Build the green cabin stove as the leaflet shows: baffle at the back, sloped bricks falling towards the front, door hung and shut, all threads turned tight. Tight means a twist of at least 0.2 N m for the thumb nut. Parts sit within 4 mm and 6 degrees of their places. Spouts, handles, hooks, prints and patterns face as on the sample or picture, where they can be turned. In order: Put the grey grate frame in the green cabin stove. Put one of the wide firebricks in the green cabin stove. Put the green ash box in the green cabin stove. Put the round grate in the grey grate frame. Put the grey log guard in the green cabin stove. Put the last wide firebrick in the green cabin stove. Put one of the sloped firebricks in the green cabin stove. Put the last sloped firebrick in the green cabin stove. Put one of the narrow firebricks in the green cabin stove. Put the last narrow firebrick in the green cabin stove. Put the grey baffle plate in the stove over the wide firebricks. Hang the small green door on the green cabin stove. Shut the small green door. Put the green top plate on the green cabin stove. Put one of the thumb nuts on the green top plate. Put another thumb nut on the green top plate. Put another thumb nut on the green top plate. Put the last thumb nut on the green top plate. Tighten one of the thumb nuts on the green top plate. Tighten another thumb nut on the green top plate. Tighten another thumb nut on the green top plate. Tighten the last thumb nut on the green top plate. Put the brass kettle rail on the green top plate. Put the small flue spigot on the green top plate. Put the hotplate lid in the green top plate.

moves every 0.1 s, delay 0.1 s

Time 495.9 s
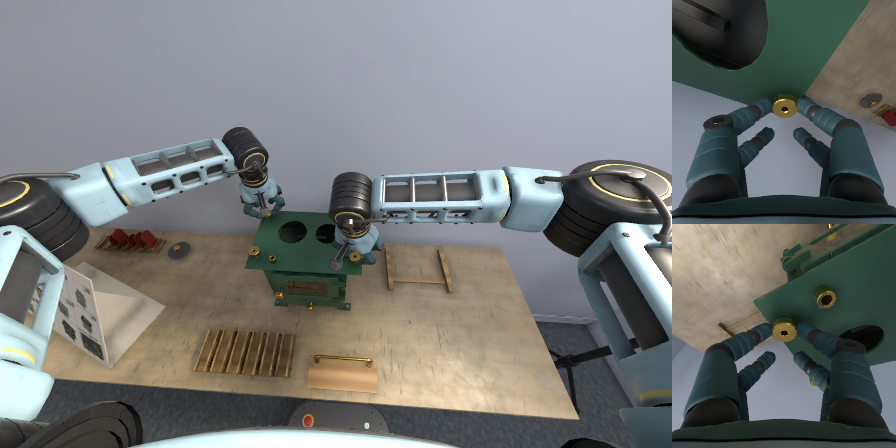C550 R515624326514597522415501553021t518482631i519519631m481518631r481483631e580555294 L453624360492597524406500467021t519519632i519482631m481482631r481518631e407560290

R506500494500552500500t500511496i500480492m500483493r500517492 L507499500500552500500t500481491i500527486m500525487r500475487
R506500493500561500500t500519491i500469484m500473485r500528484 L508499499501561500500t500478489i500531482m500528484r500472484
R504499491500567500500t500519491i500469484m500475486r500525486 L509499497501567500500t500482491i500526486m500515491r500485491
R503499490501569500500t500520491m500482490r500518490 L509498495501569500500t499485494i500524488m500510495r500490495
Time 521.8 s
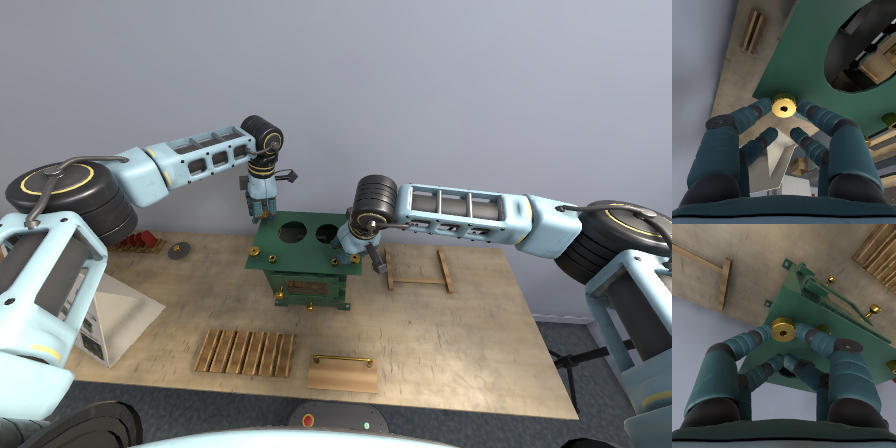C550 R511625326489597523410500456017t517483630i519516631m481504626r481495626e590567289 L450625354478597488547500412021t518518632i519481632m481485631r481515631e421559297

Rt502529485i495459472 Lt500474484i500542471m500533475r500467475
Ri495459472 Lm500527479r500473479
Ri495459472 L501499499500501500500t500471485i500542471m500528480r500472480
Ri495459472 L501498500500507500500
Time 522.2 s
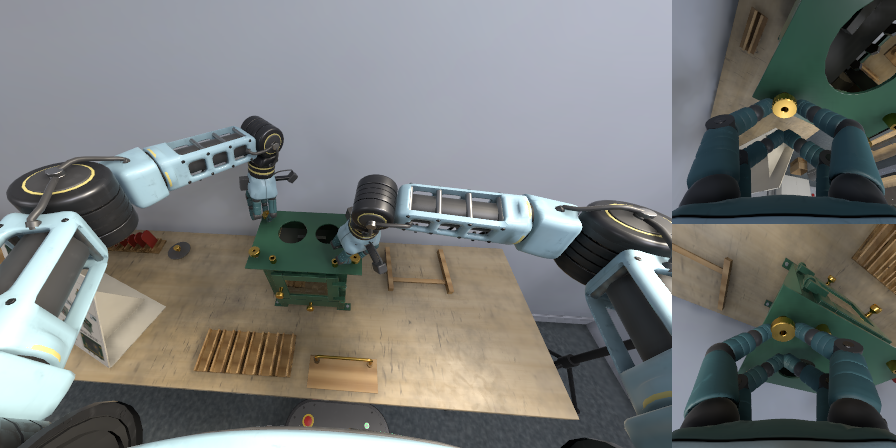C550 R511625326489597523410500456017t518483630i519516631m481504626r481495626e590567289 L450625354478597488547500412018t518518630i519483631m481495626r481505626e421559297

Ri495459472 L501498501500513500500
Ri495459472 L501499501500517500500
Ri495459472 L502499501501519500500
Ri495459472 L503498501501519500500
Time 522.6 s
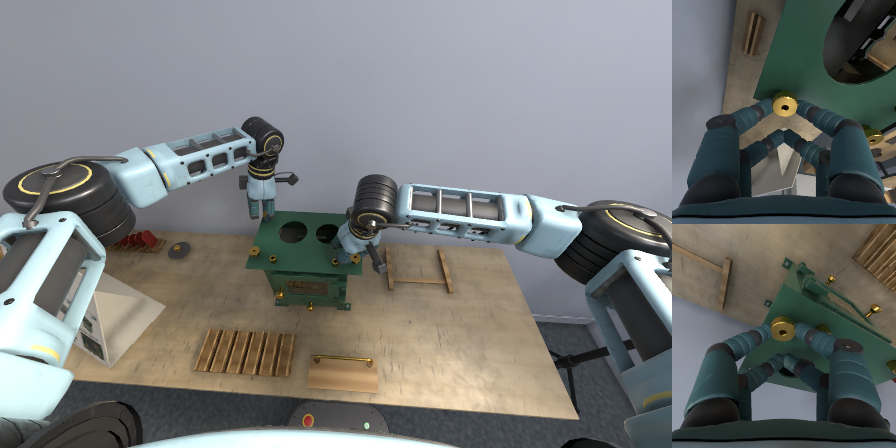C550 R511625326489597523410500456017t518483630i519516630m481504626r481495626e590567289 L450625355476597491535500406017t518517630i519484631m481495626r481505627e421559297

Ri495459472 L503498501500518500500
Ri495460472 L503498501500517500500
Ri495460472 L503498501500516500500
Ri495460472 L502498500500515500500
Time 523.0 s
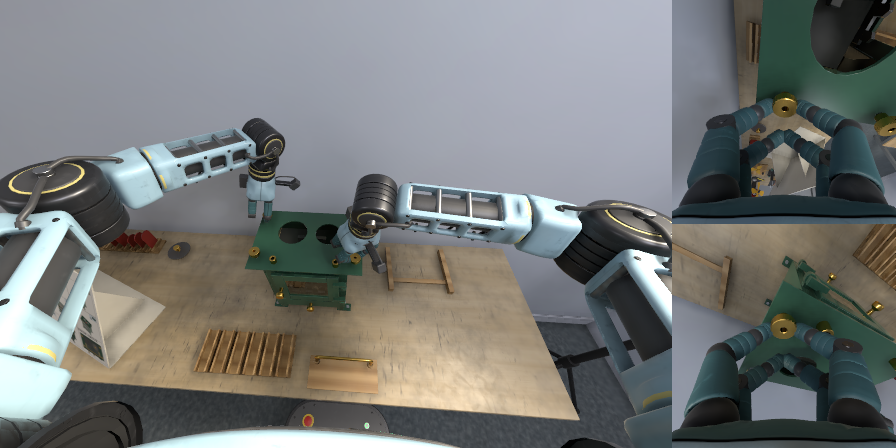C550 R511625326489597524410500457016t519484630i519516630m481504626r481495626e590567289 L450625355474597496514500401017t518517630i519484631m481495626r481505627e419558296

Ri495460472 L502499500500513500500
Ri495460472 L502499500500511500500
Ri495460472 L502498500500510500500
Ri495460472
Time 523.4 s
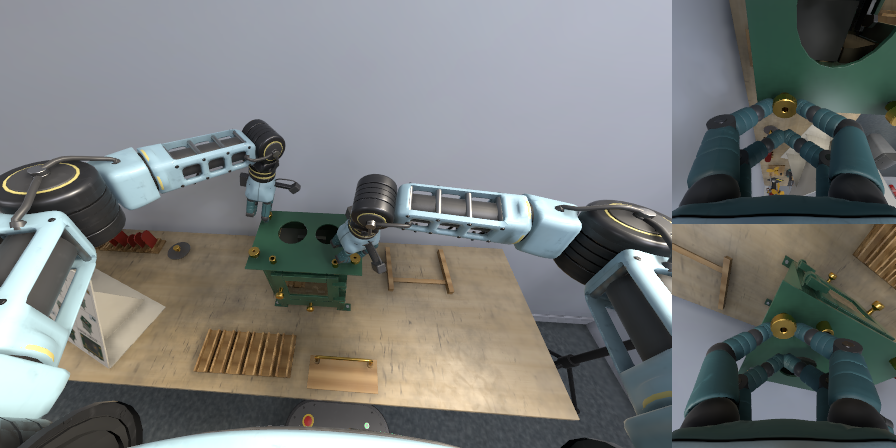C550 R511625326489596524410500457016t519484630i519516630m481504626r481495626e590567289 L450625356474597499501500400016t519517630i519484631m481495626r481505627e418558296

Ri495460472
Ri495460472
Ri495460472
Ri495460472
Ri495460472
Ri495460472 L501499498501504500500
Ri495460472 L500499499501511500500
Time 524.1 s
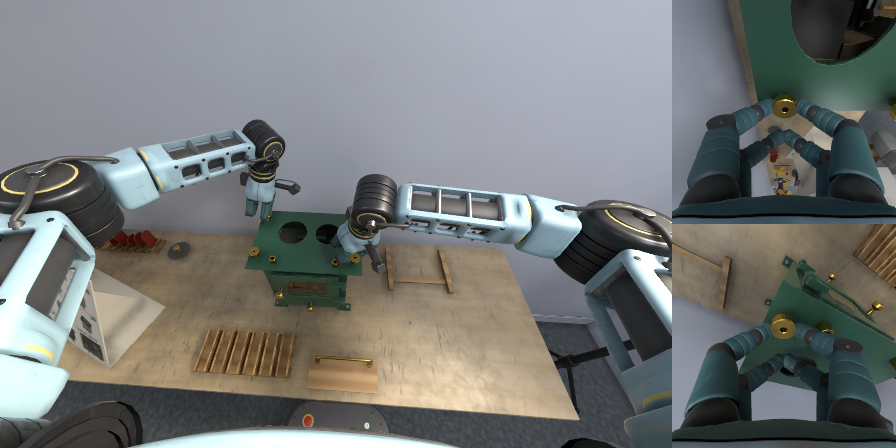C550 R511625326489596524409500457016t519484630i519516630m481504626r481495626e590567289 L450625356474597501496499400016t519517630i519484631m481495626r481505627e418558295

Ri495460472 L500498499501516500500
Ri495460472 L501498499500518500500
Ri495460472 L501499499500518500500
Ri495460472 L502499499500517500500
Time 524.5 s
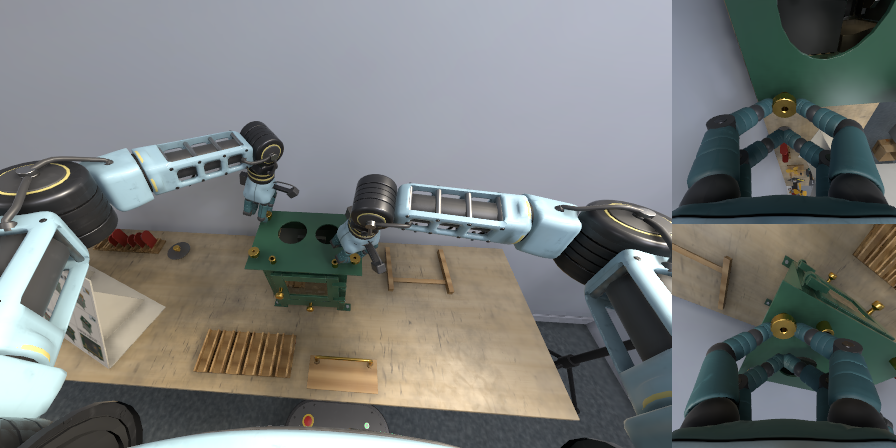C550 R511625326489597524409500457016t519484630i519516630m481504626r481495626e590567289 L450625356475597505481500402017t519517630i519484631m481495626r481505627e416558294

Ri495460472 L502499499500515500500
Ri495460472 L502499499500514500500
Ri495460472 L502499499500511500500t498473486i501542470r500472479
Ri495460472
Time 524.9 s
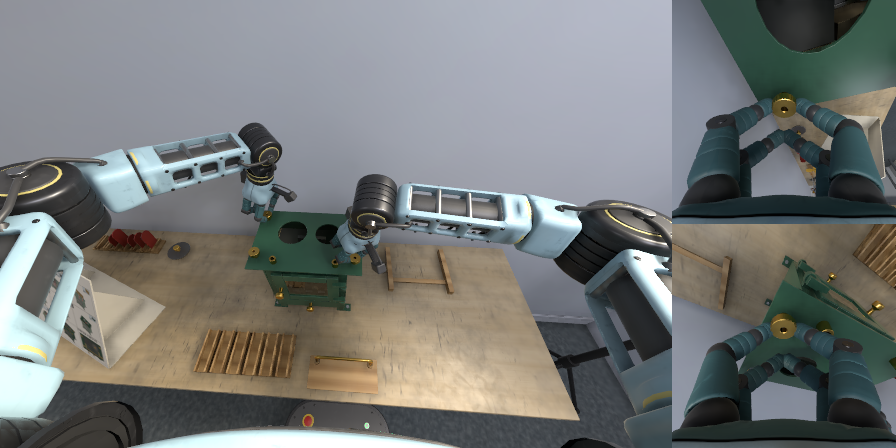C550 R511625326489597524409500457016t519484630i519516630m481504626r481495626e590567289 L450625357476597509465500406017t520517629i519483631m481495626r481505627e414557294

Ri496460472
Ri496460472
Ri496460472 Li501542469
Ri496460472 Li501542469
R501499498500500500500i496460472 Li501542469
Ri496460472 Li502542469
Ri496460472 Li502542469
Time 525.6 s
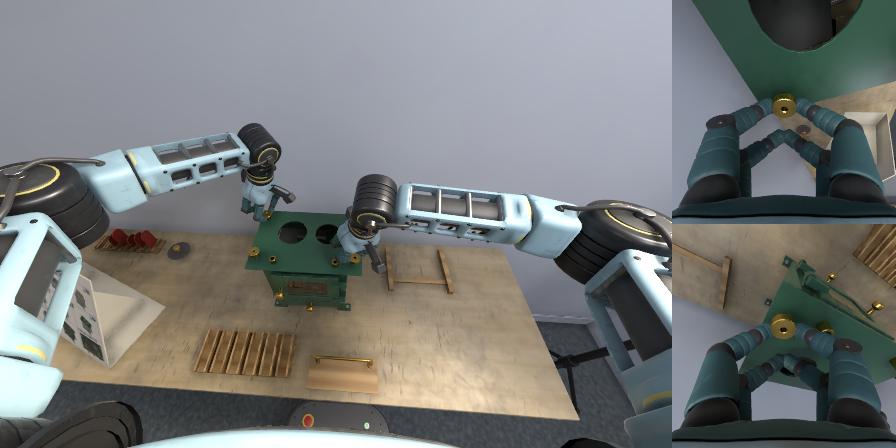C550 R511625326489596524409500458015t519484630i519516630m481504626r481495626e590567289 L450625357477597510461500408017t520517629i519484631m481495626r481505627e414557294

Ri496460472 Li502542469
Ri496460472 Li502542469
R501499498500500500500i496460472 Li502542469
Rm500474480 Lr500473479
Rr500526480 Lm500526480r500474479
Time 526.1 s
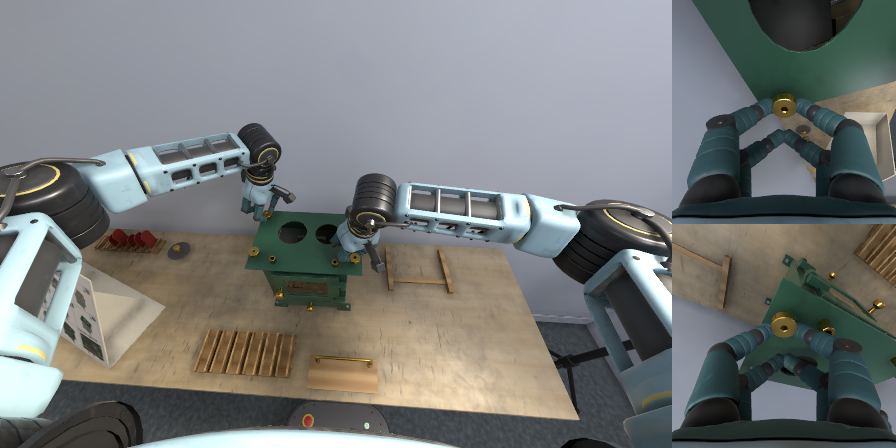C550 R511625327489596524409500458014t519485630i519515630m481504626r481495626e590567289 L450625357477597510461500408017t520517630i519484631m481495626r481505627e414557294

Rm500475480r500525480 Lt498473487m500525480
Rm500476480 Lr500475479
Rt500515494i500476488m500487491r500513491 Lt499484494i500527486m500513490r500487490
Rt500501499i500498499m500503499r500497499 Lt500498499i500503499m500497499r500503499
Rt500498500i500502500m500506501r500493501 Lt500502500i500498500m500493501r500507501
Rt500496500i500504500m500508501r500491501 L501499498t500504500i500496500m500491501r500508501
Rt500493500i500507500m500513503r500488503 L500499498t499507501i500494500m500487503r500513503
